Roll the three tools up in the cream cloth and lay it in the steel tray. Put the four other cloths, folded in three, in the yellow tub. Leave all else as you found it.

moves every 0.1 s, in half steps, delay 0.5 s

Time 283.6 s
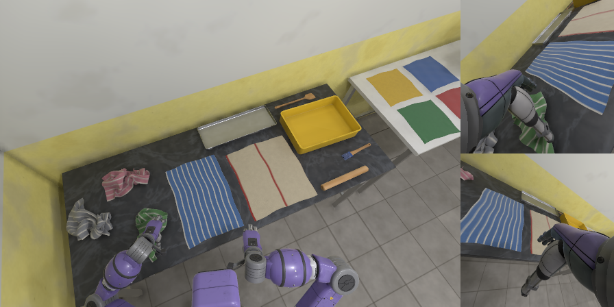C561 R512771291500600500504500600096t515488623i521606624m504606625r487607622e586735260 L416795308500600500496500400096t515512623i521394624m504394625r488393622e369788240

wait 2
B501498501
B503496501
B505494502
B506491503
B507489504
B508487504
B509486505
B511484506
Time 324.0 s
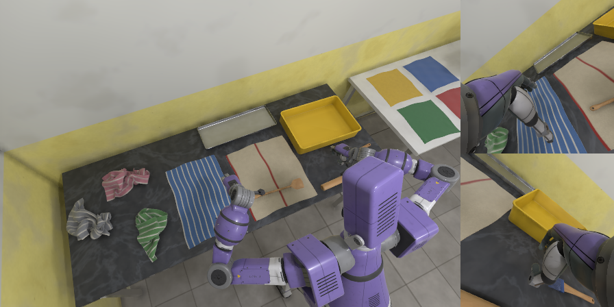C561 R647809412500600500461500592021t516522607i517572608m506543574r490540566e716742347 L500765347500600500538500407096t515512623i521394624m504394625r488393622e487757265

R578520536
R545514522501498498500
R513506507
R500500500
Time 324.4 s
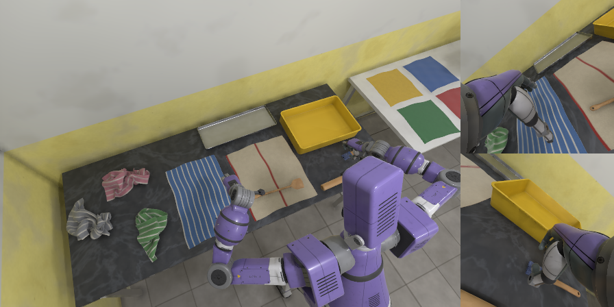C561 R666812421499600500458500591021t516522607i517572608m506543574r490540566e719741342 L500765347500600500538500407096t515512623i521394624m504394625r488393622e487757265

hold
B500499500
B500495500
B500487500
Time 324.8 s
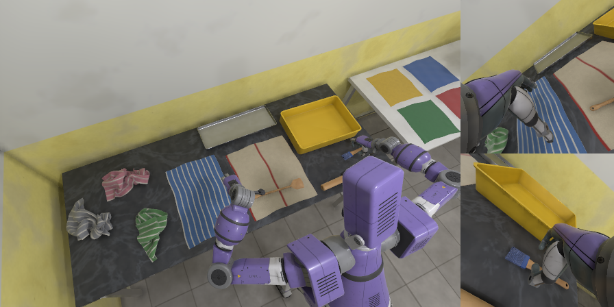C561 R677815426500600500456500590021t516522607i517572608m506543574r490540566e719741342 L500765347500600500538500408096t515512623i521394624m504394625r488393622e487757265

B500479499
B499474499
B499473499
B499477499
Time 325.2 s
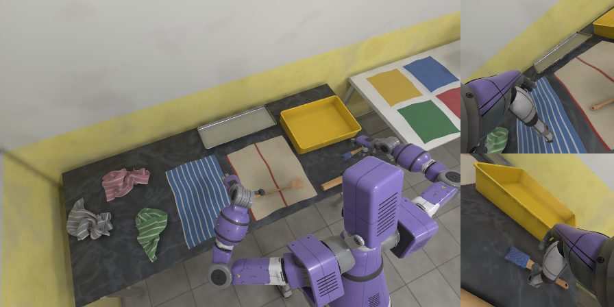C561 R677815426500600500456500590021t516522607i517572608m506543574r490540566e720741343 L500766348500600500538500408096t515512623i521394624m504394625r488393622e487757266

B500485499
hold
hold
hold
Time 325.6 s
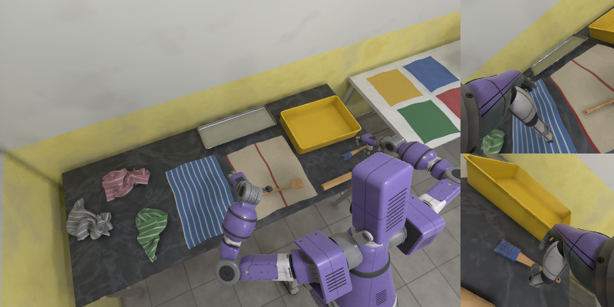C561 R687815430500600500457500590021t516522607i517572608m506543574r490540566e729741346 L510765352500600500538500407096t515512623i521394624m504394625r488393622e497757269

hold
hold
hold
hold
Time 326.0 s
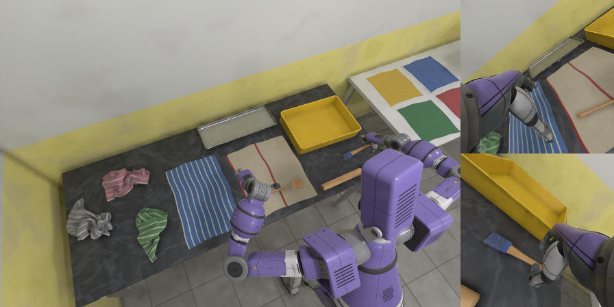C561 R691815431500600500457500590021t516522607i517572608m506543574r490540566e733741347 L514765353500600500538500407096t515512623i521394624m504394625r488393622e500757271

R498500499
R488508498
R475516498
R469526497500498500500
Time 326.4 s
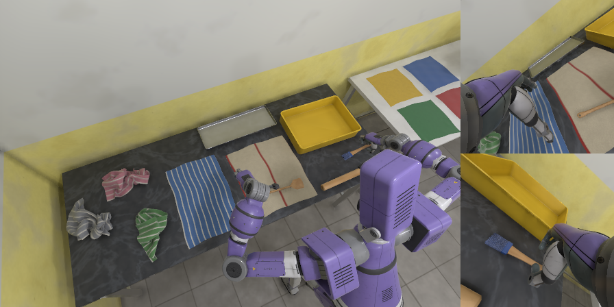C561 R691815431500600500457500590021t516522607i517572608m506543574r490540566e733741347 L514765353500600500538500407096t515512623i521394624m504394625r488393622e500757271

R468534495
R480540495
R490544499
R498540499
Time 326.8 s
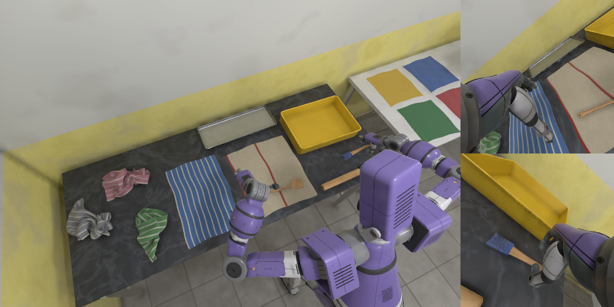C561 R688817431500600500457500590021t516522607i517572608m506543574r490540566e732742348 L514765353500600500538500407096t515512623i521394624m504394625r488393622e500757271

R498530499
R500518500
hold
hold
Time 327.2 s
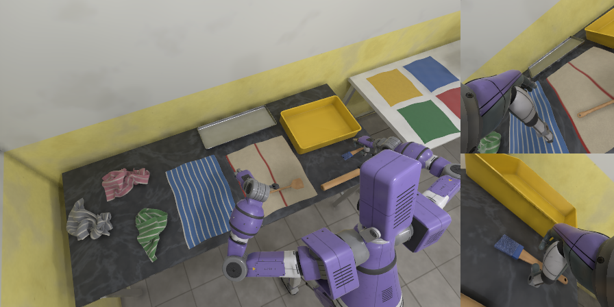C561 R684825430500600500456500590021t516522607i517572608m506543574r490540566e730744351 L513765353500600500538500407096t515512623i521394624m504394625r488393622e500757271

hold
R500500500
R500504500
R500506500
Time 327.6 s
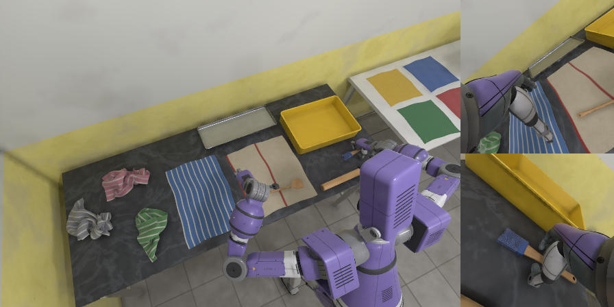C561 R684829430500600500456500590021t516522607i517572608m506543574r490540566e729746353 L513765353500600500538500407096t515512623i521394624m504394625r488393622e500757271

R500506500
R500506500502500501500
R500508500
R500508500
R500508500
R500500500
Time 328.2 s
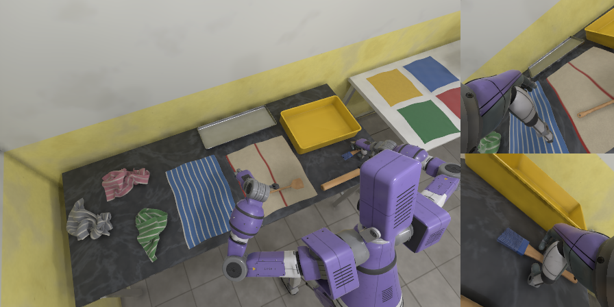C561 R684830430500600500456500590021t516522607i517572608m506543574r490540566e729746353 L513765353500600500538500407096t515512623i521394624m504394625r488393622e500757271

hold
hold
hold
Ri499501501
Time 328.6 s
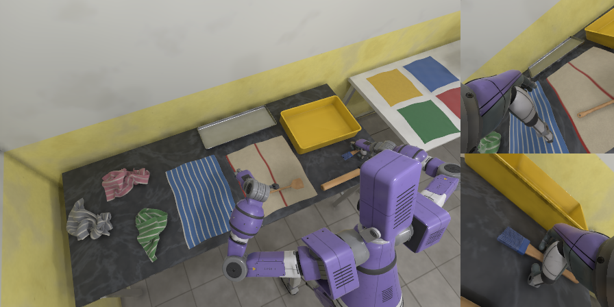C561 R684831430500600501456499590021t516522606i517572607m506543574r490540566e729746353 L513765353500600500538500407096t515512623i521394624m504394625r488393622e500757271

hold
Rt501502500i500499500
Rt501505500i501495500
R501502498
Ri500495500
Rt500502500i500495500
hold
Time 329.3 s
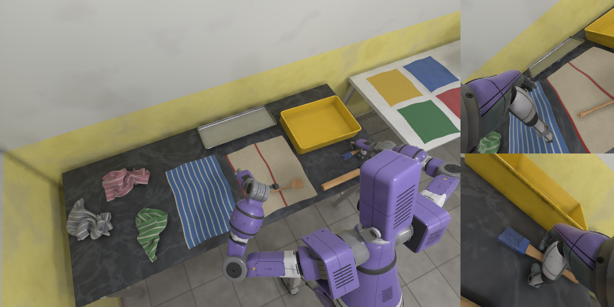C561 R683831430500600501456499590021t517522606i517572608m506543574r490540566e729746353 L513765353500600500538500407096t515512623i521394624m504394625r488393622e500757271

Rt500502500i500495500
R500502500t500503500i500495500
Rt500503500
Rt500500499i500499499
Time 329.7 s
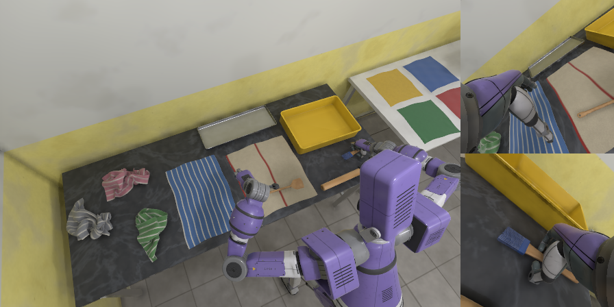C561 R684831430500600501456499590013t517527607i517566608m506543574r490540566e729746353 L513765353500600500538500407096t515512623i521394624m504394625r488393622e500757271

R500504500t500502498i500497498m500500499r500500499
Rt501505498i501495498m500500497r500500497
Ri501495498
Rt501505498i501494498m500500497r500500497
Rt500505498i501493498m500500497r500500497
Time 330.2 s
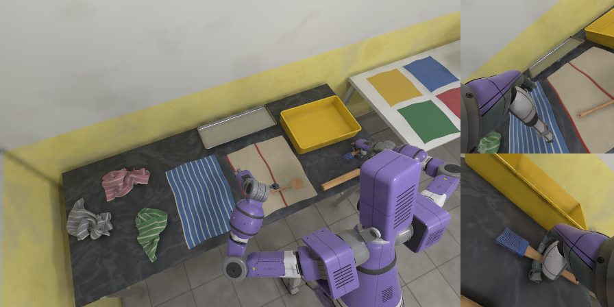C561 R684831430500600501456499590009t517529607i518562608m506543574r490540566e729746353 L513765353500600500538500407096t515512623i521394624m504394625r488393622e500757271

Rm500500497
Rm500500497r500500497
hold
R500502500m500500497r500501497
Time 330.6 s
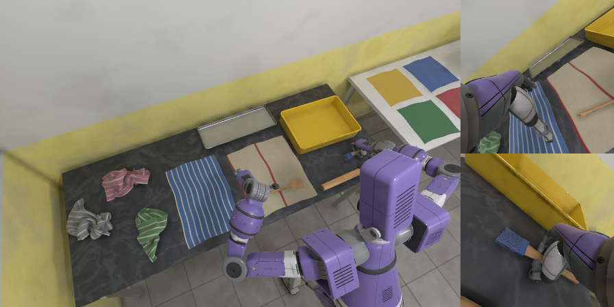C561 R684831430500600501456499590007t518530606i518562607m506543571r490541563e729746353 L513765353500600500538500407096t515512623i521394624m504394625r488393622e500757271

hold
hold
Rm500501498r499501499
hold
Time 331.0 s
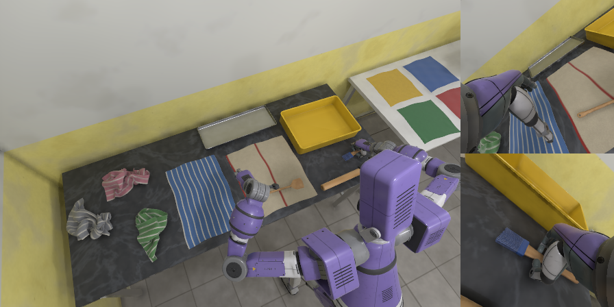C561 R683831430500600501456499590007t518531606i518562607m506543567r490541559e729746353 L513765353500600500538500407096t515512623i521394624m504394625r488393622e500757271

hold
hold
hold
R500494500
R500488500
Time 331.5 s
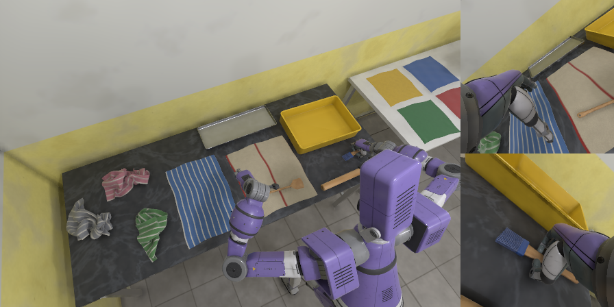C561 R683831430500600501456499590007t518531606i518562608m506544563r489542556e729746353 L513765353500600500538500407096t515512623i521394624m504394625r488393622e500757271

R499484502
R500484500
R500482500
R500482500
R500482500
R500484500
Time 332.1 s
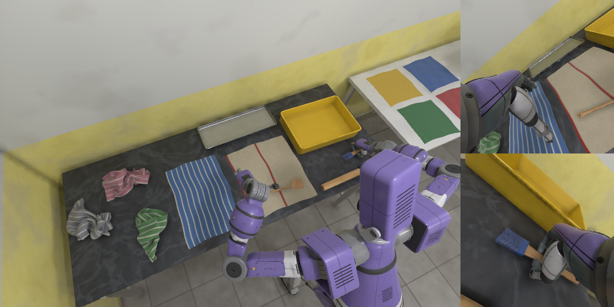C561 R684829430500600501456499590007t518531606i518562608m506544563r489542556e729746352 L513765353500600500538500407096t515512623i521394624m504394625r488393622e500757271

hold
hold
R500500500
hold
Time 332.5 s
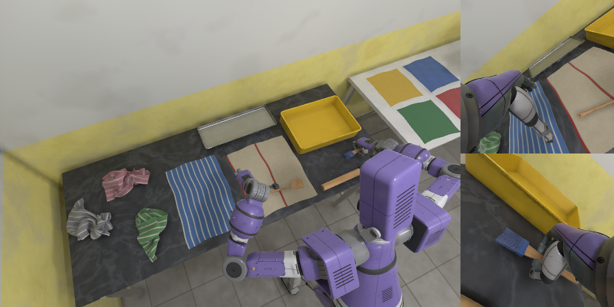C561 R684825430500600501456499590007t518531606i518562608m506544563r489542556e730745351 L513765353500600500538500407096t515512623i521394624m504394625r488393622e500757271

R498498499
R491486495
R481474487
R468460478
R457452472498502499500
R443456465498504499500
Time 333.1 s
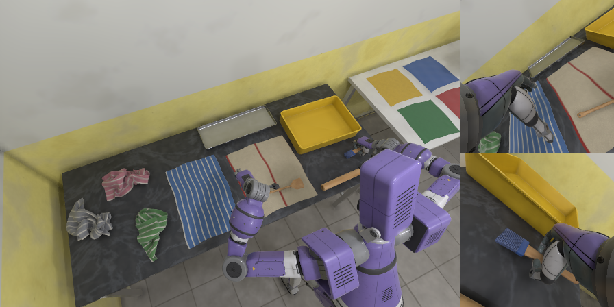C561 R683824430500600501456499590007t518531606i518562608m506544563r489542556e730744351 L513765353500600500538500407096t515512623i521394624m504394625r488393622e500757271

R430468458
R424480456498502499500
R421484455500502500500
R421488455500504500500
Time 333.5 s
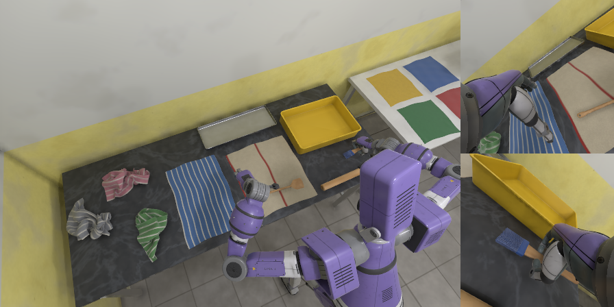C561 R677816426500600500456500590007t518531606i518562608m506544563r489542556e732742349 L513765353500600500538500407096t515512623i521394624m504394625r488393622e500757271

R422490457
R420492457
R420494457499502502500e462514542
R420494457e457516544
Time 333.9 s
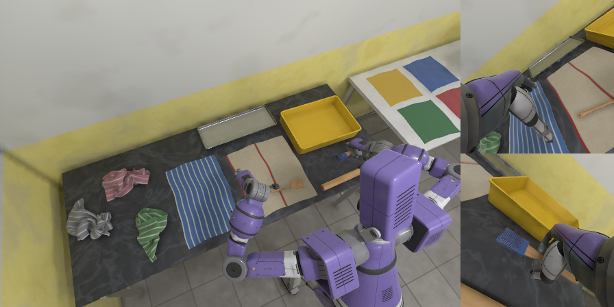C561 R661811417500600500458500591007t518531606i518562608m506544563r489542556e730743351 L513765353500600500538500407096t515512623i521394624m504394625r488393622e500757271

R420494457498502499500e446520549
R420496457498502499500e438522550
R419496458500502500500e434522549
R421498455500502500500
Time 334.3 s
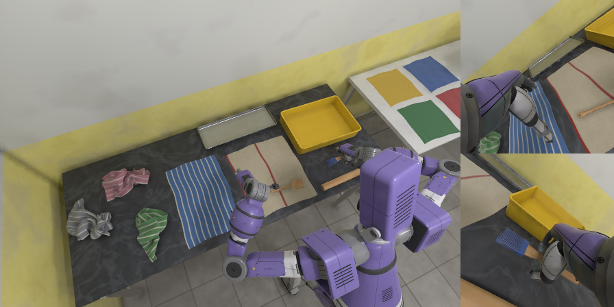C561 R644809407500600500460500592007t518531606i518562608m506544563r489542556e724746359 L513765353500600500538500407096t515512623i521394624m504394625r488393622e500757271

R419500454500504500500
R420500457
R421500455500502500500
R421502455
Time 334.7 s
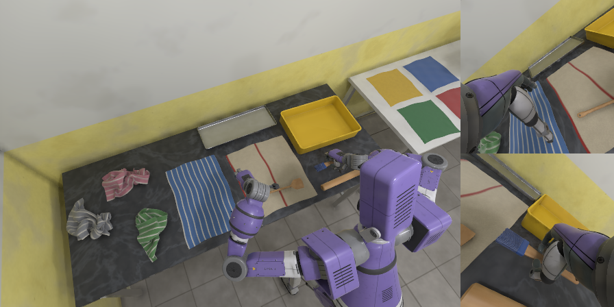C561 R627808399500600500462500592007t518531606i518562608m506544563r489542556e712751369 L513765353500600500538500407096t515512623i521394624m504394625r488393622e500757271

R419504454500502500500
R421504455
R423504453500502500500
R421506453e399512504
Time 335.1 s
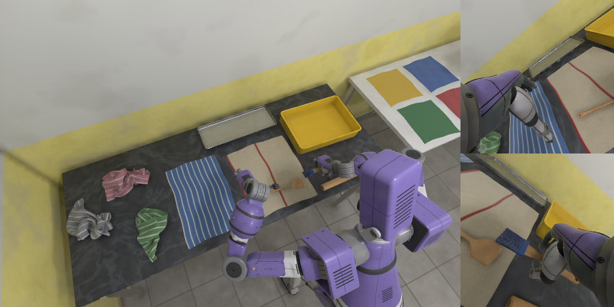C561 R610808389500600500464500593007t518531606i518562608m506544563r489542556e694757378 L513765353500600500538500407096t515512623i521394624m504394625r488393622e500757271

R421508455500502500500e396488505
R423510455e397464503
R421512455500502500500e393456498
R423514455e402478484
